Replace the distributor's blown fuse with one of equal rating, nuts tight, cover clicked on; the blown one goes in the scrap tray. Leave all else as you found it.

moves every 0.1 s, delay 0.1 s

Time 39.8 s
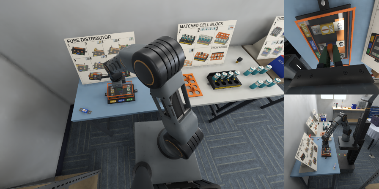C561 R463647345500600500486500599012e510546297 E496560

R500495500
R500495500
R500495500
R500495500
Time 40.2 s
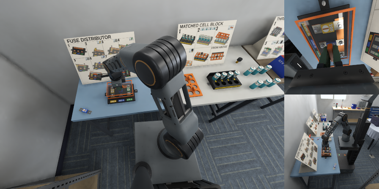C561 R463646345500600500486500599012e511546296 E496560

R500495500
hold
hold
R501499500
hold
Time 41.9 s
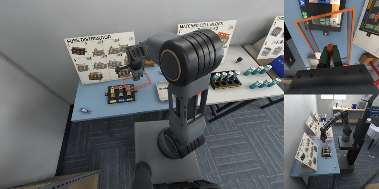C561 R492636357499600500460500591012e525540294 E496560

R535512531500487500500
R530522528500488500500
R524529522500489500500
R515529514501492500500
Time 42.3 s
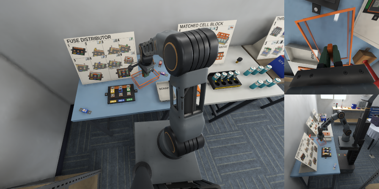C561 R506643370500600499443501582012e528543303 E496560

R507524507
R502516503
R500510501500500500500
R500505500
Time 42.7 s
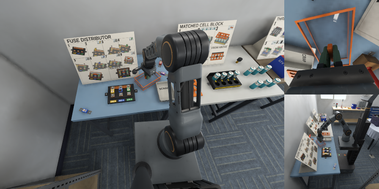C561 R510652373500600500439500579012e528548310 E496560

hold
hold
R500502500499500500520
hold
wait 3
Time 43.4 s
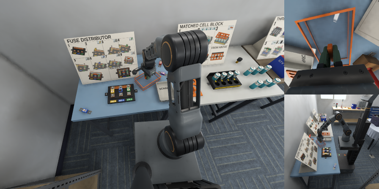C561 R510652373500600500438500579012e528548310 E496560

hold
hold
hold
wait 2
R499491500500500500515
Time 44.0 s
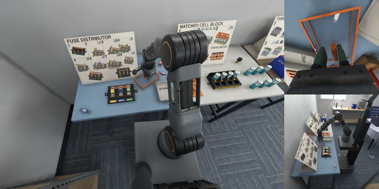C561 R510653373500600500438500579031e528548311 E496560

R500480501
R501469507500504500500
R503465515500509500500
R505465524500512500500
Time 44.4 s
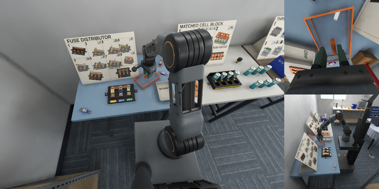C561 R510643375500600500442500581038e530546307 E496560

R507466531500513500500
R508470536499514500500
R508474538499514500500
R508477541500514500500
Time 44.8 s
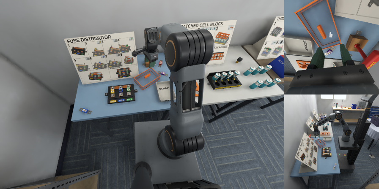C561 R512630387500600500457500590046e531548311 E496560

R509481543501514500500
R510487544501514500500
R509492542500513500500
R507498533500509500500
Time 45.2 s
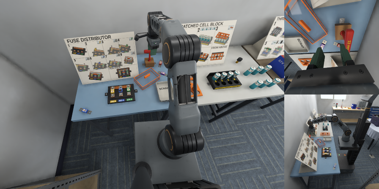C561 R516621405500600500478500597046e531559323 E496560

R504503522501505500500
R502503511
hold
R500500500500500500500
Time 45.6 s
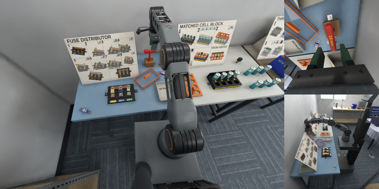C561 R518621416500600500487500599046e531572332 E496560

hold
hold
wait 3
R493504500
R486509500500499500500
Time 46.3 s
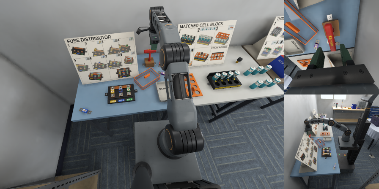C561 R517622416500600500487500599046e531572332 E496560

R487516500
R494520500
R498523500
R499523500
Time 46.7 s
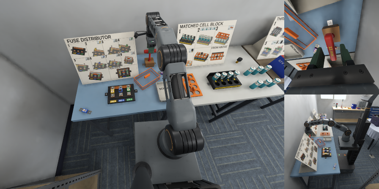C561 R513630416500600500486500599046e529573333 E496560

R500518500
R500511500
R500505500
hold
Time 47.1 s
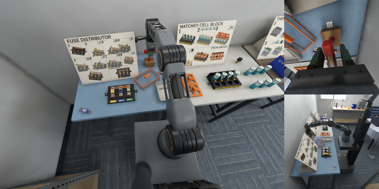C561 R513636416500600500486500599046e529574333 E496560

hold
R501499500500499500460
R500499500500499500460
R500500500500500500460
R500500500500501500460
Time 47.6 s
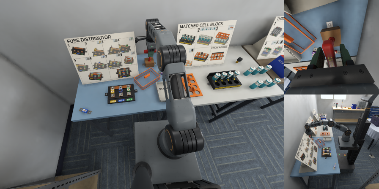C561 R513636416500600500485500599041e529574333 E496560

hold
hold
hold
hold
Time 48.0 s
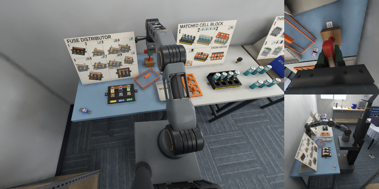C561 R513636416500600500486500599020e529574333 E496560

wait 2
R500487500
R500474500500501500500
R500461496501510500500
R499457489500521500500
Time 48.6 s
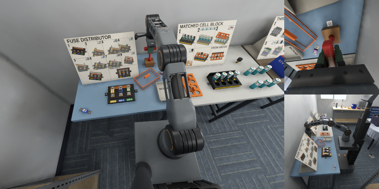C561 R513628415500600500489500599020e529573333 E496560

R496463477500533500500
R492476466500541499500
R487486460499545499500
R483493458499547500500
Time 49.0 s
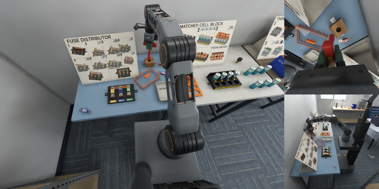C561 R511615404500600501540499592020e529560323 E496560

R480498459500548500500
R477499461500548500500
R474500463499548500500
R472502464499547500500
